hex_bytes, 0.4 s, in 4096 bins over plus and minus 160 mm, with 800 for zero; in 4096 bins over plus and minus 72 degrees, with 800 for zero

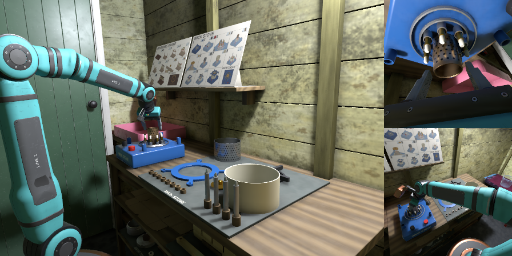R -215 228 1282, 5 85 53, -100 0 9, 70. Camera 391, -1 18 98, 100 4 0

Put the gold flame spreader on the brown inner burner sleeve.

9636236307DF86C7CCB09
